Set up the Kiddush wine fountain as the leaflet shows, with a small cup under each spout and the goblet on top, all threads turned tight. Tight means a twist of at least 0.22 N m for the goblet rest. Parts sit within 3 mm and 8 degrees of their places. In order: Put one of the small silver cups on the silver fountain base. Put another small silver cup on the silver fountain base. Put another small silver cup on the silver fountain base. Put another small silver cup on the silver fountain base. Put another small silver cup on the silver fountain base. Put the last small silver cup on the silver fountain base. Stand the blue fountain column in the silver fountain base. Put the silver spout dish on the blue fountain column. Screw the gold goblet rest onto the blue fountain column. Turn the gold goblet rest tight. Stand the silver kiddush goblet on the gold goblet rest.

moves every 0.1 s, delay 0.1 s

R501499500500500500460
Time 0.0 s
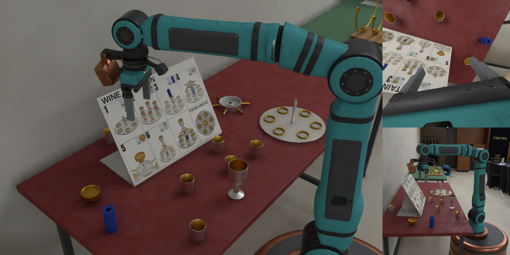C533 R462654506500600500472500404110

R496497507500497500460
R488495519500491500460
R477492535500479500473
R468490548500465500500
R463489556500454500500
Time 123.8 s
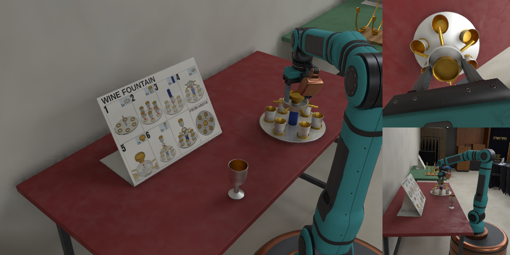C533 R596695588500600500596500529069

R501499499500479500500
R501499499500457500500
R500498499500439500500
R500498499500430500500
R500499499500426500500
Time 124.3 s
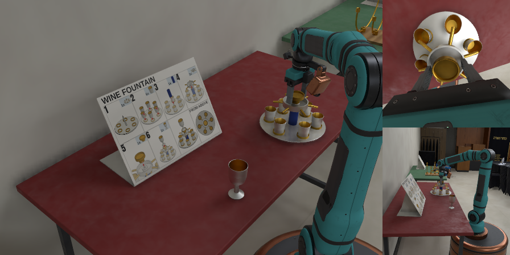C533 R596695588500600500565500576069

R501499499501425500500
R501499499501425500500
R501499499501426500500
R500499499500426500500
R500499499500425500500
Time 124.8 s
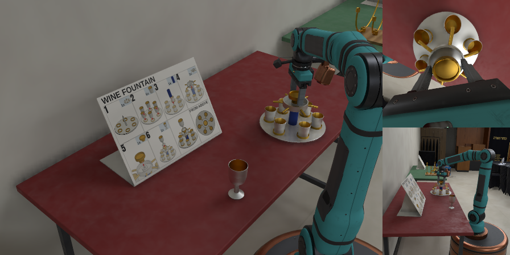C533 R596695588500600500467500594069

R500498499500425500500
R501498499500425500500
R501499499500426500500
R501499499500426501500
R501499499500425501500
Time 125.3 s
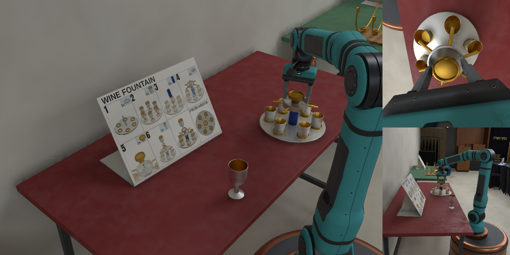C533 R596695588501600500404501529069

R501499499500425501500
R501499499501431500500
R500499499501451500500
R500499499500473500482
hold
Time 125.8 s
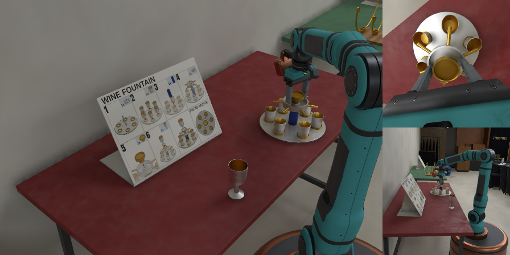C533 R596695588500600500420500440063

R501499499
hold
hold
R501499499500500501493
R501499499500500501504
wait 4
R501499499500523500500
R501499499500545500500
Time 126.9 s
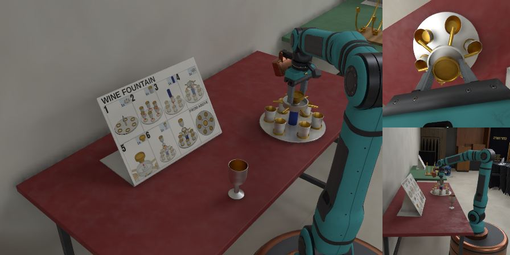C533 R596695588500600500421500439057

R501499499500562500500
R501499499500569500500
R501499499500571500500
R501499499500572500500
R501499499500571500500
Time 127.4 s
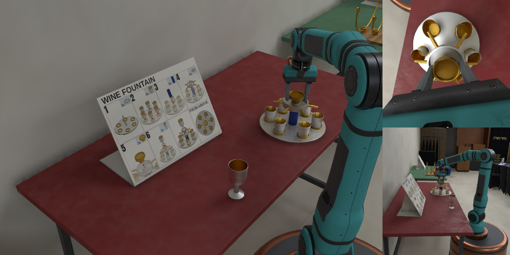C533 R596695588500600500401500510057

R501499499500571500500
R501499499500572500500
R501499499500572500500
R501499499500572500500
R501499499500572500500
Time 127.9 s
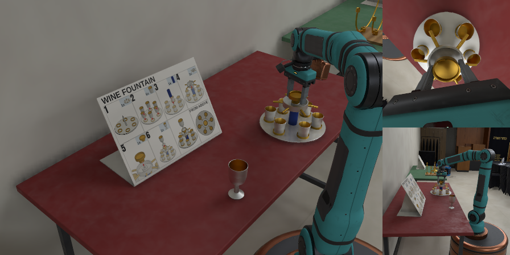C533 R596695588500600500464500593057

R501499499500569500500
R501499499500564500500
R501499499500555500500
R501499499500546500500
R501499499500535500500
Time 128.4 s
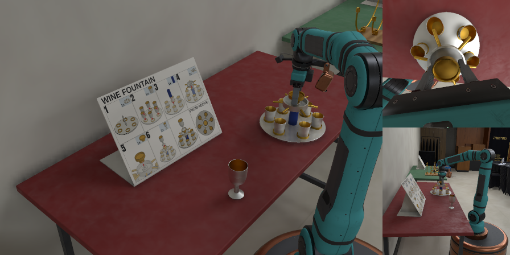C533 R596695588500600500550500587057

R501499499500526500500
R501499499500518500500
hold
hold
hold
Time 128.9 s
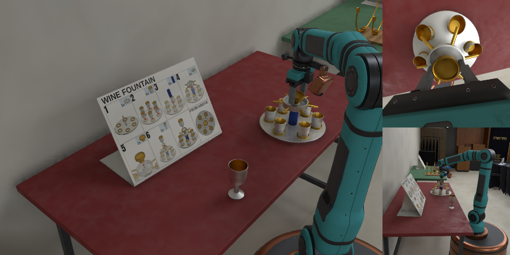C533 R597695588500600500572500570058

hold
R499499501500502500520
hold
R500499500
hold
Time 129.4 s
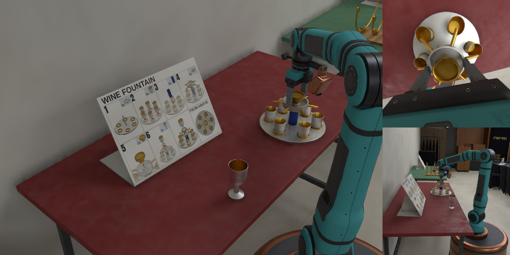C533 R596695588500600500573500568078

hold
hold
hold
R500485499
R500471498
R496459493
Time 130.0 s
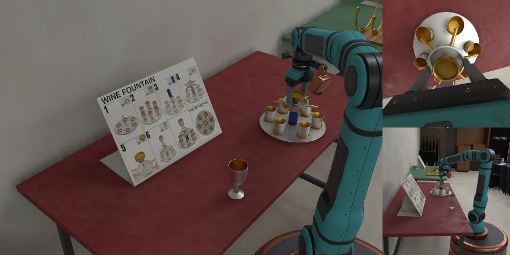C533 R596693588500600500573500568078

R492457485500498500500
R483467471500496500500
R475480458500493500503
R465491445500489500500
R459496435500486500500
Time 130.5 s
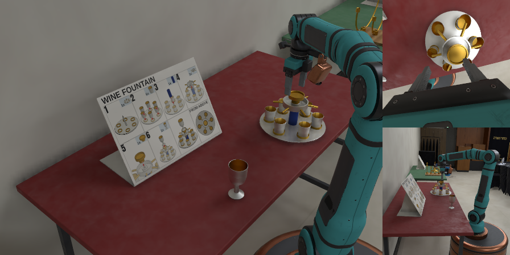C533 R589680576500600500569500573081

R455498429500484501500
R454499426500483501500
R454499425500482501500
R454499426500482501500
R456499428499483501500
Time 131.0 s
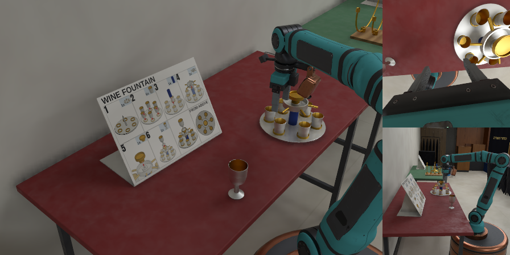C533 R572680551501600501552499585081

R457500432499484501500
R460500436499484501500
R462500439499485501500
R464499441499486501500
R465500444499486501500
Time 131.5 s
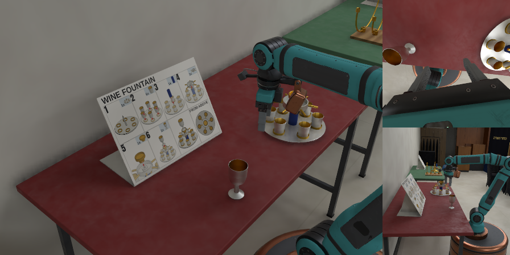C533 R554680522501600501531499595081

R465499445499487501500
R466500447499487501500
R466499447499489501500
R467501448499490501500
R471508455499493501500
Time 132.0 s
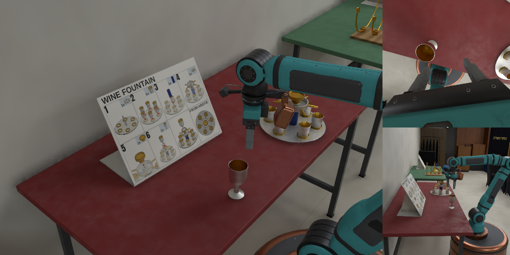C533 R540680500501600501514499599081

R477517465
R485524477
R492526487
R497519495
R499511498499499500500
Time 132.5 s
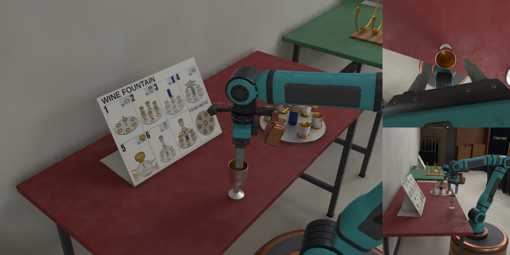C533 R534688491500600501511499599081

hold
hold
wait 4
R500500501
hold
hold
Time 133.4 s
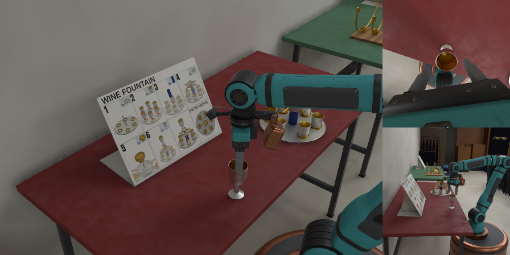C533 R533689491500600500510500599081

hold
R501499500
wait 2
R501514500
R501527500
R501534500
R500530500
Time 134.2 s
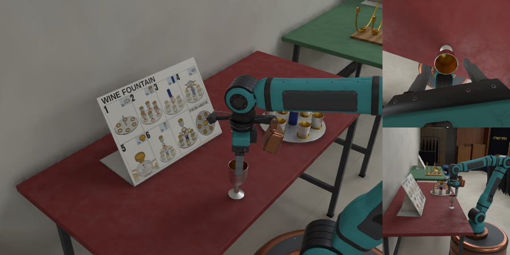C533 R534696491500600500510500599081

R500522500
R500515500
hold
hold
hold
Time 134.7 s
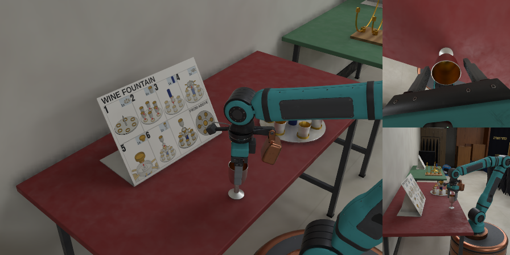C533 R533702491500600500510500599081

R501500500500500500462
hold
hold
hold
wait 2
R502487502
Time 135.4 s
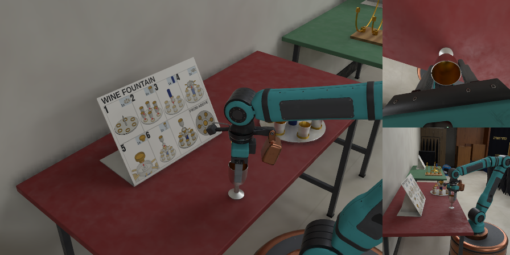C533 R534702491500600500510500599057

R505475507
R514463521
R523459535
R530462546
R534467551
